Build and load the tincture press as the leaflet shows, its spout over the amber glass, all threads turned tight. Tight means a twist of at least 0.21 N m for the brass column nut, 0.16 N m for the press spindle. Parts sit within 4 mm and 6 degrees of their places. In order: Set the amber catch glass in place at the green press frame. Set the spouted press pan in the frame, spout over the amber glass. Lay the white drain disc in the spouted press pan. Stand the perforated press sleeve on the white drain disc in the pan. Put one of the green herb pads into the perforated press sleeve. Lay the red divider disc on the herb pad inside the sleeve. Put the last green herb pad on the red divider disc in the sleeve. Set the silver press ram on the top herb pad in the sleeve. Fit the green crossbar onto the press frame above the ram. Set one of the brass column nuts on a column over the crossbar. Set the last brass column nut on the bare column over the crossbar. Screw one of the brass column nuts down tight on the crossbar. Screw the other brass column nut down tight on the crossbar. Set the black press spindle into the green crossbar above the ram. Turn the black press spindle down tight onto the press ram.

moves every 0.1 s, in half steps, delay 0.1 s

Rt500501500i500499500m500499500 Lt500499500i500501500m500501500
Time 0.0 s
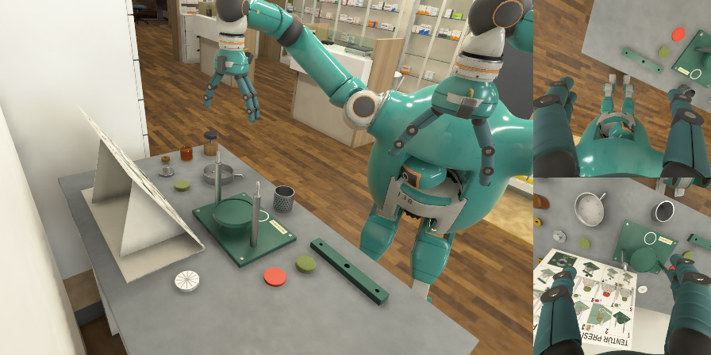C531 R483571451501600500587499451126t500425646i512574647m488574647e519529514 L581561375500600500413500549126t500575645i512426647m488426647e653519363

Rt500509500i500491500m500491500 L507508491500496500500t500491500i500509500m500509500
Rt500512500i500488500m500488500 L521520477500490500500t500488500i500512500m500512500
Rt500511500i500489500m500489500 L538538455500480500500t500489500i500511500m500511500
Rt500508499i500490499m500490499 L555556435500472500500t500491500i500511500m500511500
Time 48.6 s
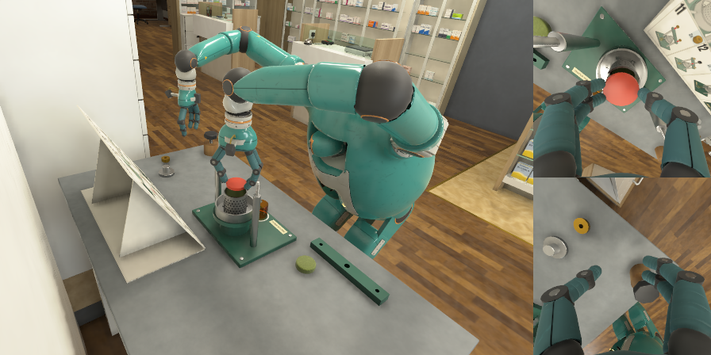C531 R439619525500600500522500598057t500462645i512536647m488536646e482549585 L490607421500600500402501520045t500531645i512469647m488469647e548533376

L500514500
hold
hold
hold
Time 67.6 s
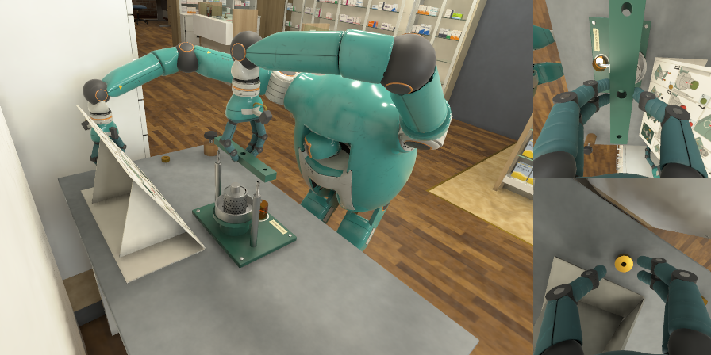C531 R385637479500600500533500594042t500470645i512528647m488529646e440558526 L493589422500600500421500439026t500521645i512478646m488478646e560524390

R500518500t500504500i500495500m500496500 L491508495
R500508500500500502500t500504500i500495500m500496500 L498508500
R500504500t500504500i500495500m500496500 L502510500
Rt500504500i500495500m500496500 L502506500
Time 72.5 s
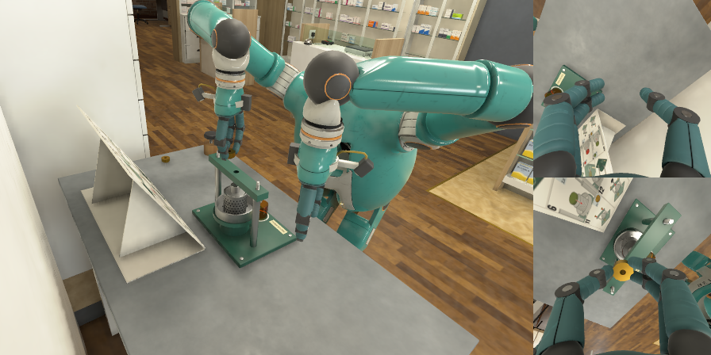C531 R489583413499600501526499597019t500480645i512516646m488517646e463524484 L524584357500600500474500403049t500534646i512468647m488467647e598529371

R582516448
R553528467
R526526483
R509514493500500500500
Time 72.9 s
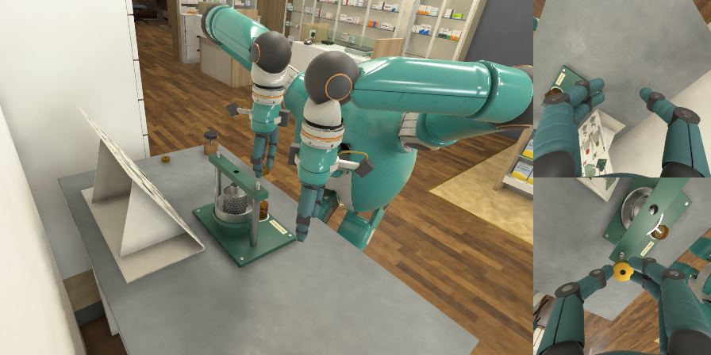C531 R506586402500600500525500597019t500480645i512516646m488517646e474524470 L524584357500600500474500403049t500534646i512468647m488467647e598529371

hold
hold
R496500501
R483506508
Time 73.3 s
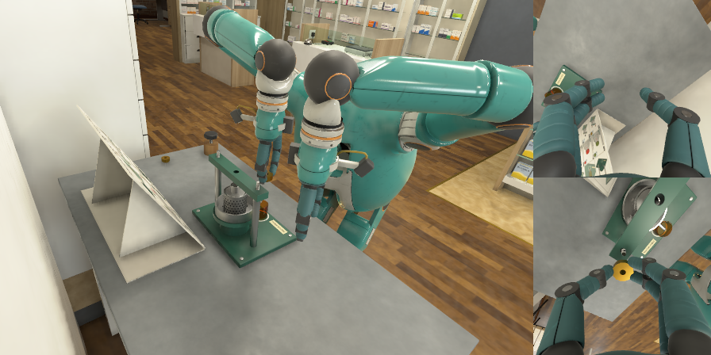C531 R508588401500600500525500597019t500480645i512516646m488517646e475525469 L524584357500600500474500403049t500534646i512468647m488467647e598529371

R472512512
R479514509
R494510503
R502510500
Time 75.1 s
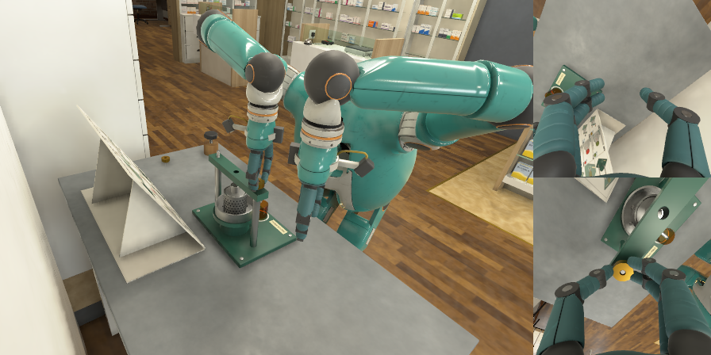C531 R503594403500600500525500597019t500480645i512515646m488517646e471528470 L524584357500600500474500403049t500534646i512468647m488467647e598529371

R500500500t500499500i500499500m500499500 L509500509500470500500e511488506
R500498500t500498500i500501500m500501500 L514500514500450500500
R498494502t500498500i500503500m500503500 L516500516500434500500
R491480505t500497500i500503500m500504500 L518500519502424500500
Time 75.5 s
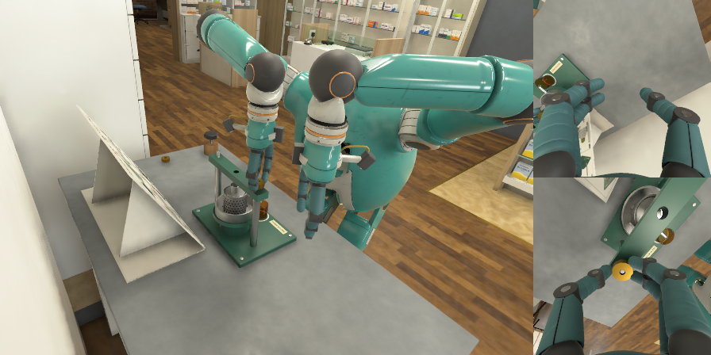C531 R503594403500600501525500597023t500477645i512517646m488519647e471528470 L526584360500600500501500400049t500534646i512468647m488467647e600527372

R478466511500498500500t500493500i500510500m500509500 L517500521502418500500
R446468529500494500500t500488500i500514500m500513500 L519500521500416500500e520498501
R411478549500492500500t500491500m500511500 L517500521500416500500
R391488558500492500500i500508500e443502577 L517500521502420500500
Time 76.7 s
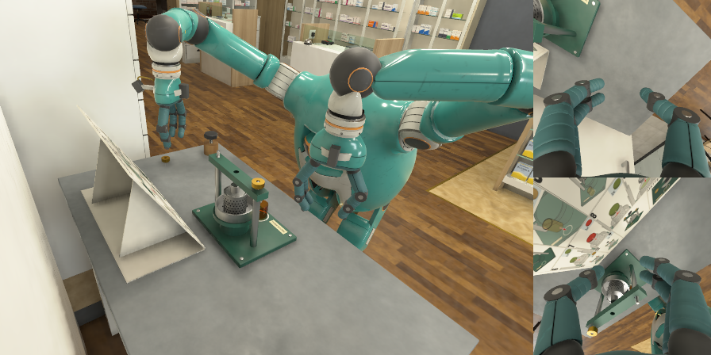C531 R446585434500600500507500600049t500466646i512532646m488533647e449532508 L534584368499600500592501462049t500534646i512468647m488467647e609524374

R387500563500488502500e486520545
R387498561500488502500e490516533
R387500561502490500500e493518525
R389500560502490500500e494516513
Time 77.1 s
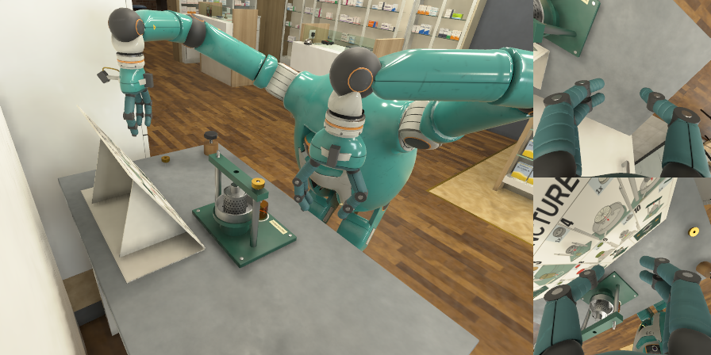C531 R422585448500600500498500600049t500466646i512532646m488533647e446536518 L534584368499600500592501461049t500534646i512468647m488467647e609524374

R396500557500492502500e493512505
R417500545500494502500
R441500532500496502500
R470500516
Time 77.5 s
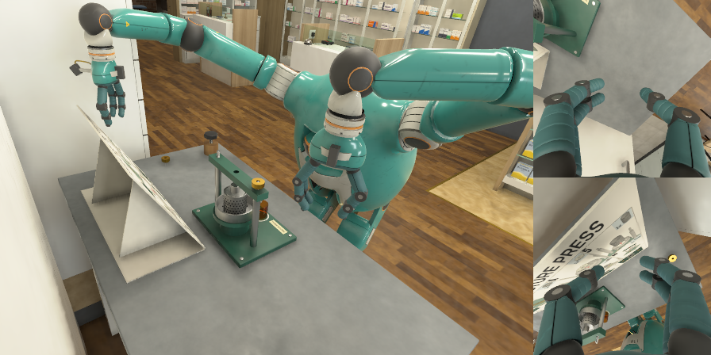C531 R402585459501600499493501600049t500466646i512532646m488533647e445539519 L534584368499600500592501461049t500534646i512468647m488467647e609524374

R489500505
hold
hold
B499502496
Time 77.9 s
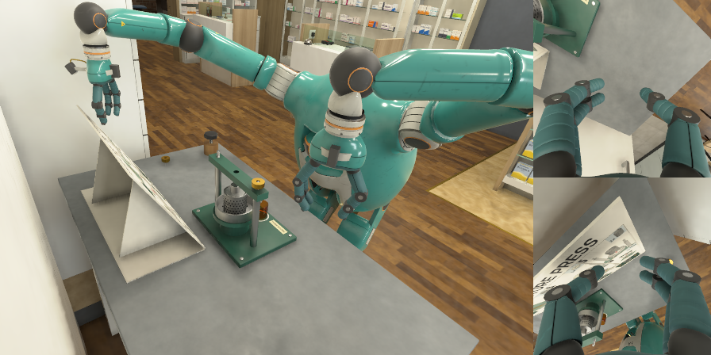C531 R399585460500600499492501600049t500466646i512532646m488533647e444540519 L534584368499600500592501461049t500534646i512468647m488467647e609524374

B498508485
B496515470
B494523456
B493529445
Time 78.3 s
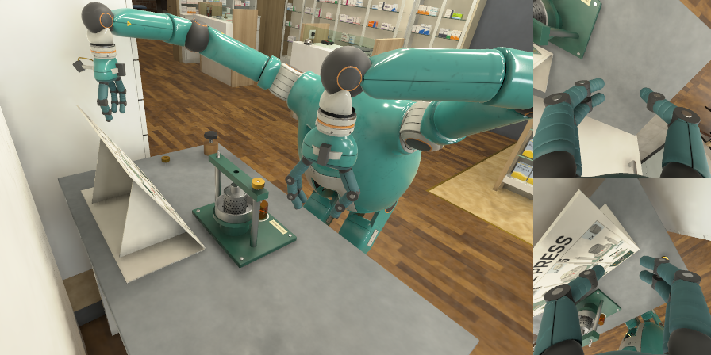C531 R401585469500600499498501600049t500466646i512532646m488533647e448540523 L530584369500600500590500456049t500534646i512468647m488467647e607524371

B492532438
B492533437
B493531440
B494526448
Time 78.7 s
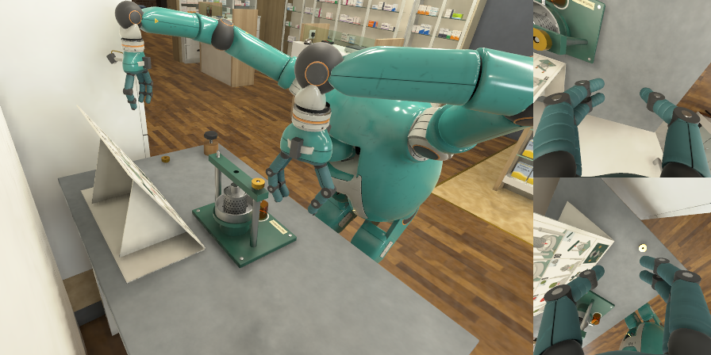C531 R412585494500600499516501599049t500466646i512532646m488533647e467540538 L521584372500600500580500440049t500534646i512468647m488467647e596524361

B495520460
B497513475
hold
hold
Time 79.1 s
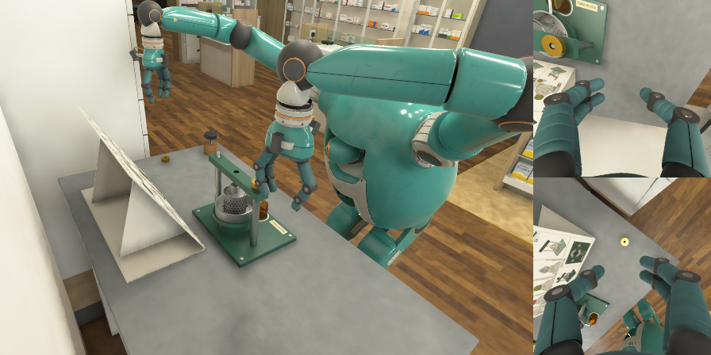C531 R419585507499600499527501596049t500466646i512532646m488533647e481540547 L515584375500600500574501432049t500534646i512468647m488467647e587524355

hold
hold
hold
hold
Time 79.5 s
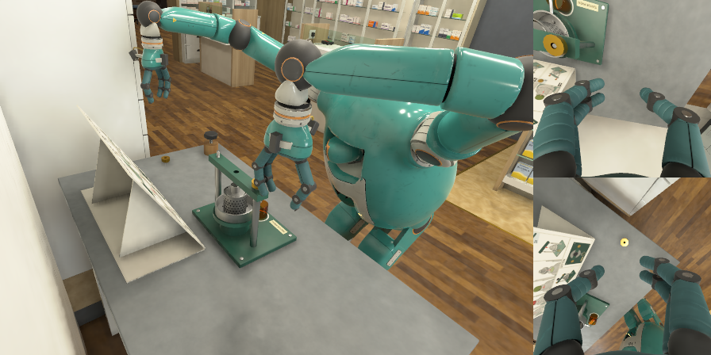C531 R419585507500600499526501596049t500466646i512532646m488533647e481540547 L515584375500600500574501432049t500534646i512468647m488467647e587524355

hold
R500504500
R500520500
R500542502
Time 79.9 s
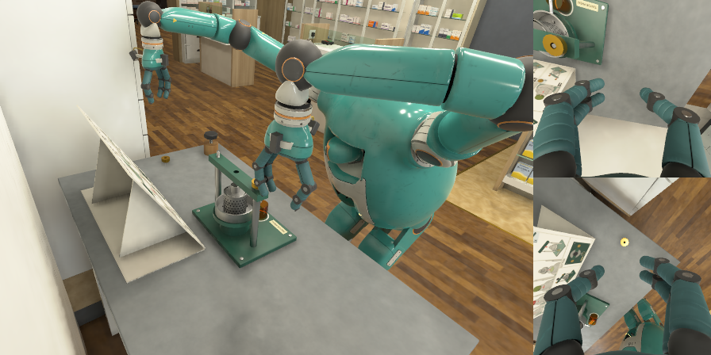C531 R419586507500600499526501596049t500466646i512532646m488533647e481540547 L515584375500600500574501432049t500534646i512468647m488467647e587524355

R500572502
R500598502
R502614502
R502618502
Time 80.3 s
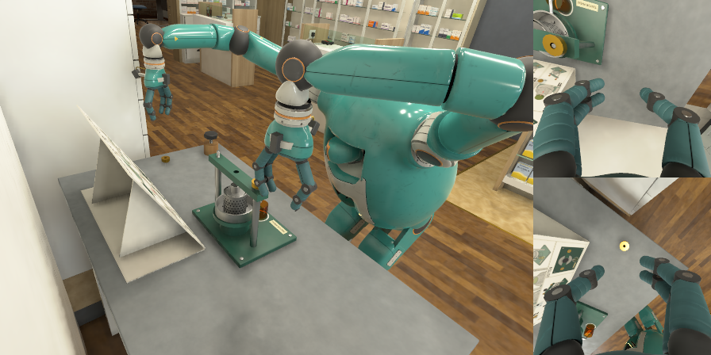C531 R419603507500600500527500596049t500466646i512532646m488533647e480545550 L515584375500600500574501432049t500534646i512468647m488467647e587524355

R502616502e490532503
R500608502
R502584500500500500500
R502560502
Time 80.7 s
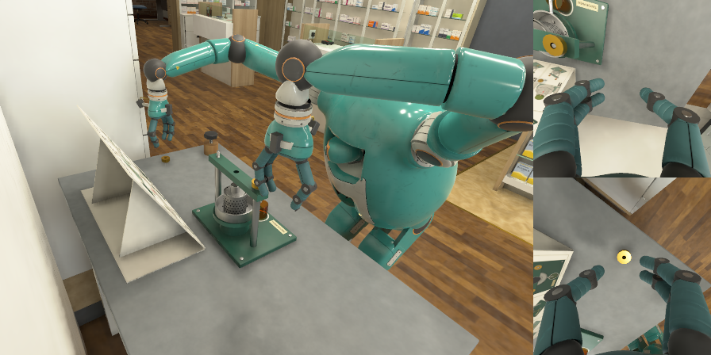C531 R419627508500600500527500596049t500466646i512532646m488533647e479552551 L515584375500600500574501432049t500534646i512468647m488467647e587524355

R500530500
R500510500
hold
hold
R504514499t500505500i500495500m500495500
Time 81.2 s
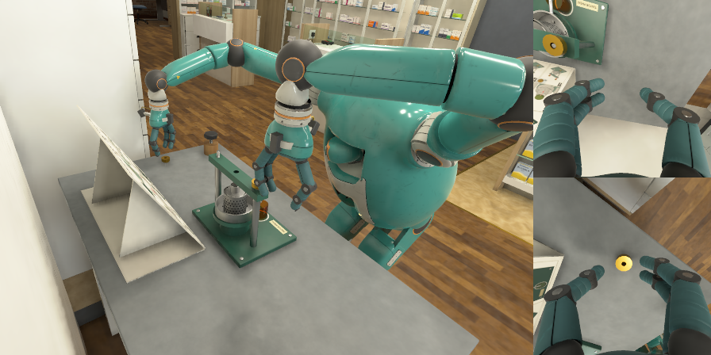C531 R419633508500600500527500596049t500466646i512532646m488533647e478555551 L515584375500600500574501432049t500534646i512468647m488467647e587524355

R508528497
R508536497t500505500m500495500
R502534498t500505500i500495500m500495500
R500524500t500505500i500495500m500495500
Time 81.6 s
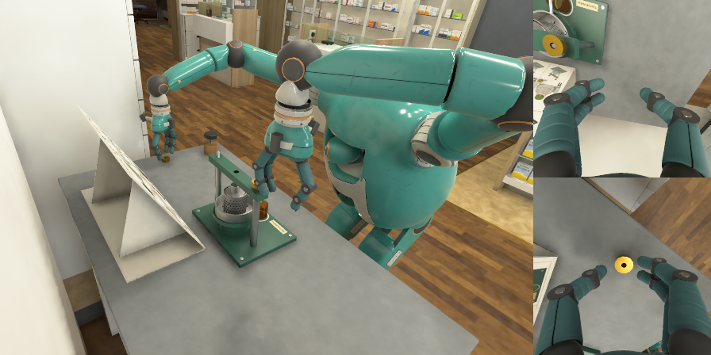C531 R421637507500600500527500596041t500470646i512528646m488528647e477557551 L515584375500600500574501432049t500534646i512468647m488467647e587524355

R500514500t500505500i500495500m500495500
R500506500t500505500i500495500m500495500
Rt500505500i500495500m500495500
Rt500505500i500495500m500495500
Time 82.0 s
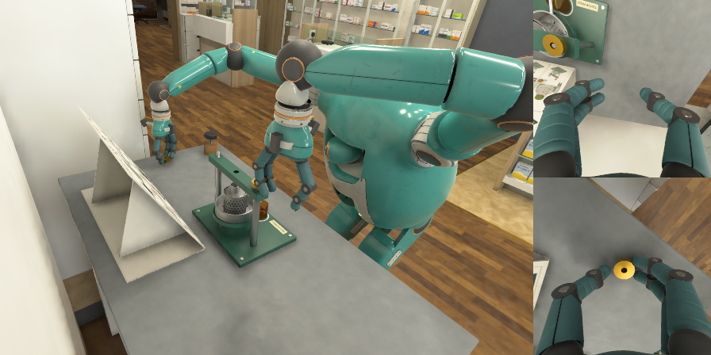C531 R421641507500600500527500596030t500476646i512523646m488523647e477559551 L515584375500600500574501432049t500534646i512468647m488467647e587524355

Rt500505500i500495500m500495500
Rt500501500i500495500m500494500 L500500502
Rt500505498i500497499m500496499 L494500517500502500500
R500496498t500515494i500490496m500489496 L487500537500504500500
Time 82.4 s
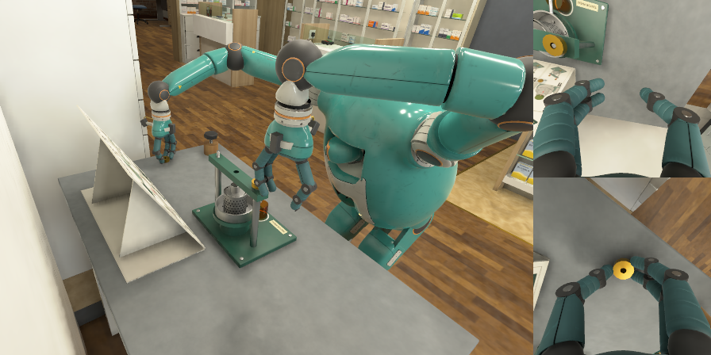C531 R421641507500600500527500596023t500479646i512519647m488519647e477559551 L515584375500600500574501432049t500534646i512468647m488467647e587524355

R505480493500490500500t500524489i500485493m500484493 L478502562500506500500
R512462483500478500500t500525488i500483493m500482492 L471504581500510500500
R527444465500454500500i500483493m500481492 L467506592500512500500
R544434445500430500500t500518493i500487496m500484494e506466497 L468510589500512500500
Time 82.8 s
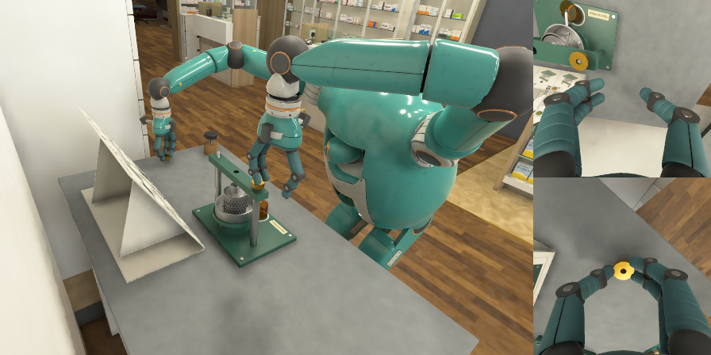C531 R422637505500600500519500598019t500481645i512517646m488519647e477557551 L510584387500600500570501429049t500534646i512468647m488467647e580522359

R551432434500416500500t500518493 L475516567500508500500
R551436434502410500500t500521491i500485494m500482492 L484520544500504500500e469494524
R549440436502408500500t500523490i500483493m500480492 L491514521e484496514
R547444438500410500500
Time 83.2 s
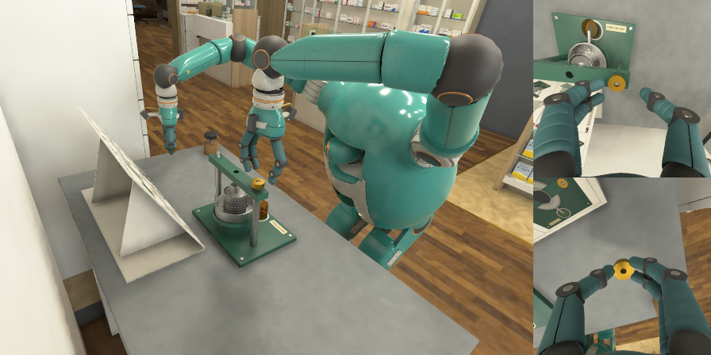C531 R432623493500600500462500593019t500481645i512517646m488519647e479550550 L505588402500600500566500425049t500534646i512468647m488467647e570520366

R546448440500410500500
R546448440500410500500
R546452440500410500500e496482469
R544452439500410500500e497480465
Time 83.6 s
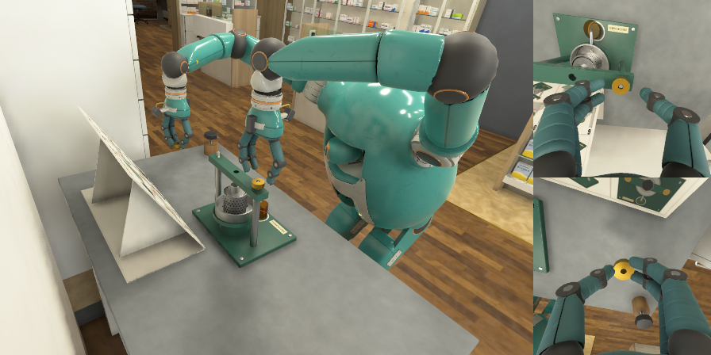C531 R442612480499600500413499549019t500482645i512517646m488518647e478547546 L504588403500600500566500425049t500534646i512468647m488467647e570520367

R546452440502408500500e495484461
R546452440500408498500e495486459
R546454440500410498500e498480455
R549452438500410500500
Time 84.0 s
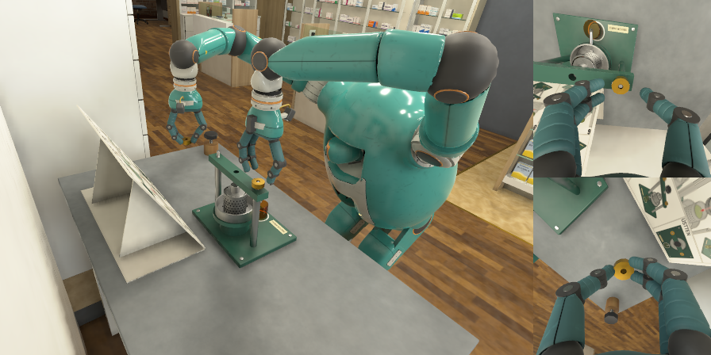C531 R452601467500600500401500483019t500482645i512517646m488518647e477543538 L504588402500600500566500425049t500534646i512468647m488467647e570520367

R551452432500410500500
R552454430500410500500
R556454427500412500500
R556460427500418500500
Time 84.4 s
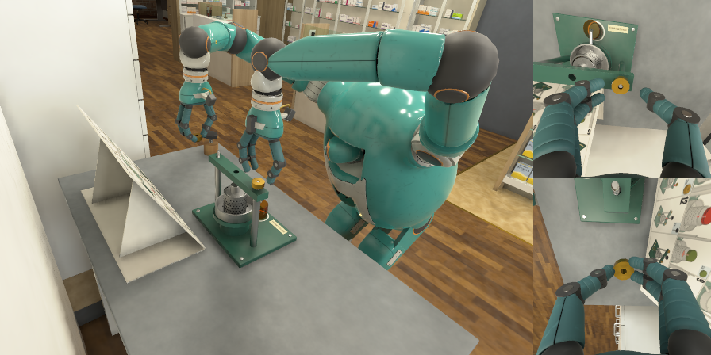C531 R462591453500600500433500426019t500482645i512517646m488519647e477540526 L504588402500600500566500425049t500534646i512468647m488467647e570519367

R549480438500434500500e508488443
R534500456500454500500
R517506478500476500500
R505504493
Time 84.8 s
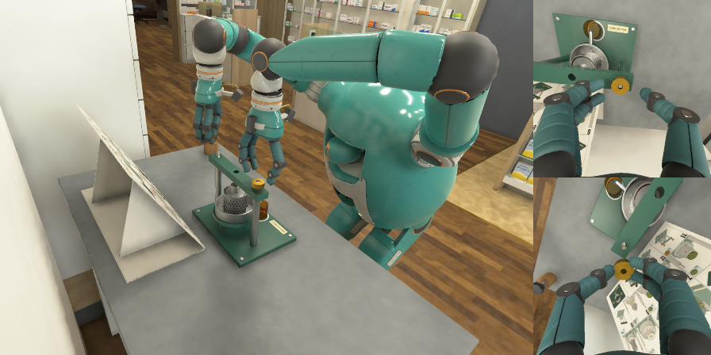C531 R473586440500600500476500403019t500482645i512517646m488519647e478538514 L505588402500600500566500425049t500534646i512468647m488467647e570519367

hold
Rt500518493i500487495m500484494
R502502500t500516494i500489496m500485495 Lt500496500i500504500m500504500
R516508498 L498508502t500495500i500505500m500505500
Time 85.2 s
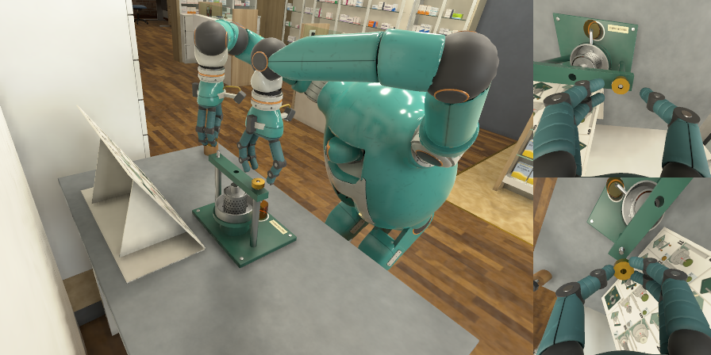C531 R473587439500600500480500402019t500481645i512517646m488519647e478538513 L504588402500600500566500425049t500534646i512468647m488467647e570519367

R529514498 L496516503t500495500i500505500m500505500
R522514499 L496524503t500495500i500505500m500505500
R508512499 L498528502t500495500i500505500m500505500
R500512498 L500524500t500495500i500505500m500505500
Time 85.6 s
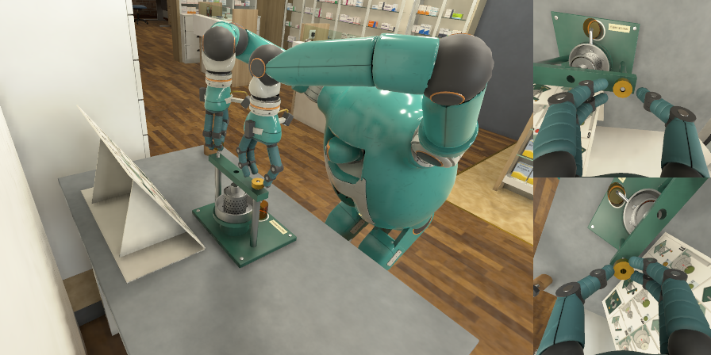C531 R477590438500600500479500402020t500481645i512517646m488519647e478539513 L504592403500600500566500425038t500528646i512473647m488473647e568520367

R500512500 L500514500500502500500t500495500i500505500m500505500
L500506500t500495500i500505500m500505500
Lt500495500i500505500m500505500
Lt500499500i500505500m500505500
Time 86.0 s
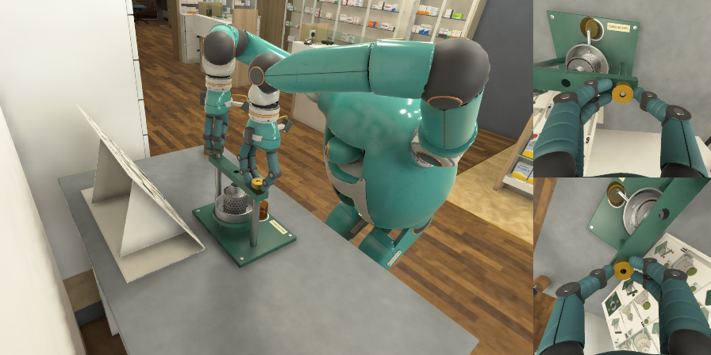C531 R477592438500600500479500402020t500481645i512517646m488519647e477540513 L504595403500600500565500424027t500523646i512479647m488479647e567522366

L500500500i500505500m500505500
R500502500t500518493i500487496m500484494 Li500505500m500505500
R500508500t500519492i500487495m500483493 L500502500500502500500i500505500m500500499
R498514500 L500504498500504500500i500506500
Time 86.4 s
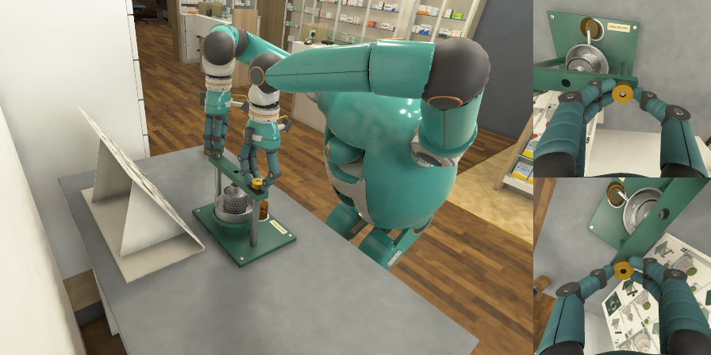C531 R477592438500600500479500402020t500481645i512517646m488519647e477540513 L504595403500600500565500424023t500523646i512484647m488482647e567522366

R498514500i500486495 Lt500493498i500504498m500505498
R500510500500508502500 L500502498500510500500t500483494i500511495m500514496
R500506500500548500500t500521491i500485494m500482492 L500502498500548500500t500475489i500518492m500521493
R500504500500590500500t500523490i500483494m500480492e506486503 L498500498500590500500t500474488i500520491m500521492
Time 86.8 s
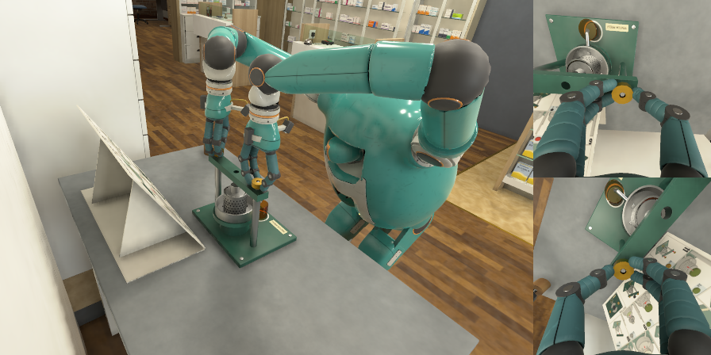C531 R478594438500600500473500404019t500481645i512517646m488518646e477541513 L504595403500600500558500419020t500521645i512485647m488483646e567522366

R500504500500612498500t500526488i500481493m500478491 L496500497500612500500t500481492i500515494m500517494
R500502500498616498500t500527487i500481492m500477490e508480501 L496500499500616500500t500479491i500516493m500518493e493520489
R498502500498616498500 L496500499498616500500t500477489i500518491m500520492
R500502500500616498500i500481492 L494500499498616502500t500474488i500521491m500522491
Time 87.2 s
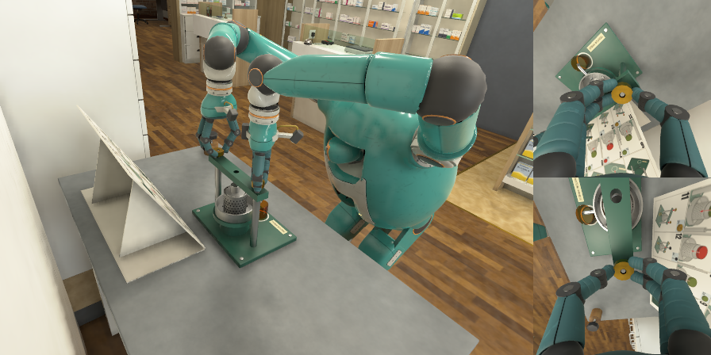C531 R478594438500600499412500452019t500482645i512517646m488518646e478538513 L504595403501600501482501402019t500520645i512486646m488483646e566527363

R500502500500616498500t500524488i500483493m500479491e511478495 L494500499500616502500t500473487i500521490
R500502498500616498500t500525488i500482493m500478491 L494500501500616502500
R500502498498616498500t500527487i500481492m500477490 L494500501500616502500m500523490e493516495
R500502498498616498500 L494500503500616502500
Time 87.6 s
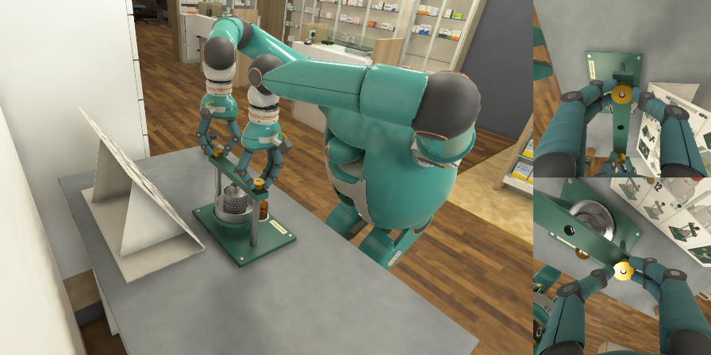C531 R478594438500600499406500535019t500482645i512517646m488518646e480533513 L504595403500600500414500449018t500520645i512486646m488483646e565532360

R500502500500616498500e513478496 L495500505500616502500
R500502498500616498500 L495500505500616502500
R500502498498616498500 L495500505500616502500
R500502500498616498500e515476496 L495500505500618502500e492516497
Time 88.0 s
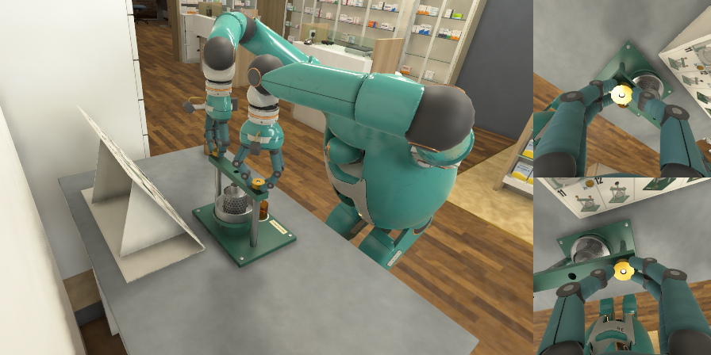C531 R477594437499600500465500594019t500482645i512517646m488518646e483529513 L504595403501600500405501531018t500519645i512485646m488483646e564536359

R500502500498616498500 L497500506500618502500
R500502498500616500500 L499500506502616500500
R500502498500616500500e517476492 L499500506502616500500e495516495
R500502500498616498500 L499500506502618502500
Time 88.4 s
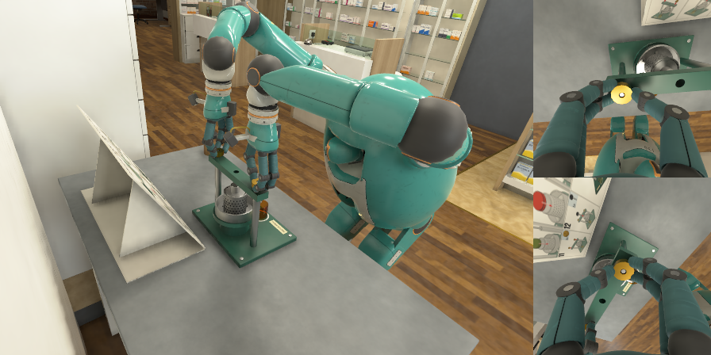C531 R477594438499600500547500588019t500482645i512517646m488518646e486525512 L504596403501600500461501592018t500519645i512485646m488483646e562540357

R500502500498616498500e519476492 L501500506502618502500
R500502500498618500500e513484496 L501500506500618500500
R500502498498618500500 L501500504500616500500
R500502500498616500500e500500500 L501500504500616500500e497514496
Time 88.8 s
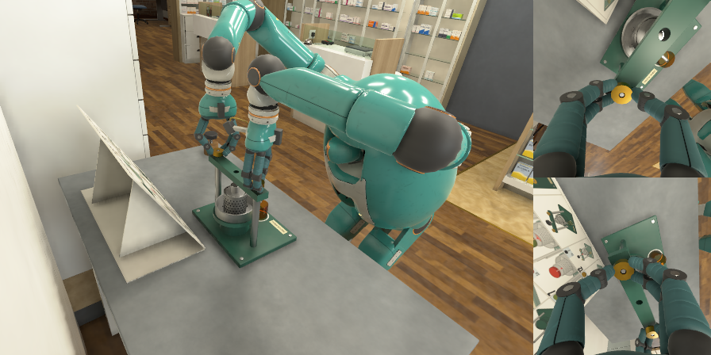C531 R477594438499600500598501522019t500482645i512516646m488518646e489520511 L504595403500600499544500590018t500519645i512485646m488483646e562543356

R500502498500616500500 L504500503502618500500
R500502500498616498500e500500498 L502500502502618500500
R500502498498616500500e498502502 L502500500500616500500
R500502500500616500500e498502500 L502500500500616500500
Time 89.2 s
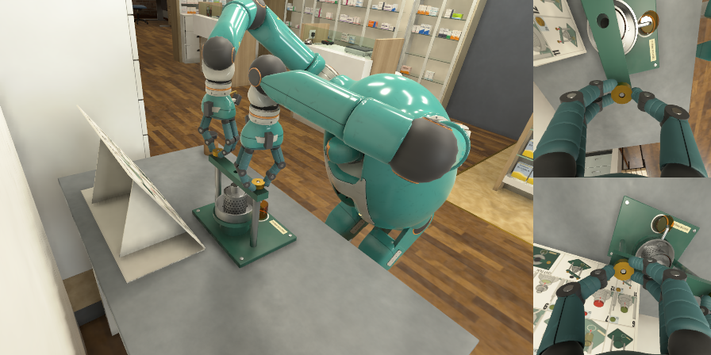C531 R477594438500600500580500441019t500482645i512516646m488518646e490519510 L504596403500600500597500526018t500519645i512486646m488483646e561547355

R500502498500616500500 L502500500500616498500
R500502498498610498500 L502500498500610498500e494510501
R498502500498570500500 L500500498500570500500
R498502500 L500500498500526500500
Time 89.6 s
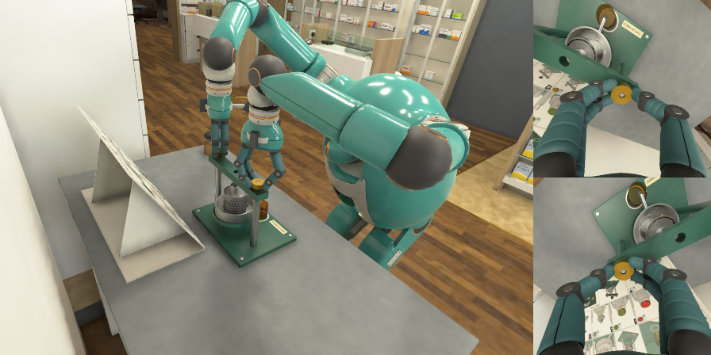C531 R477594438500600500514500401019t500482645i512516646m488518646e491517510 L504596403500600501586500449018t500519645i512486646m488483646e560550355

hold
hold
R498500500500496500500t500520491i500485494m500482493 L500498498498496500500t500480491i500517492m500517493
R496498499500490500500t500507497i500495498m500494498 L500496498498490500500t500493498i500506498m500506498
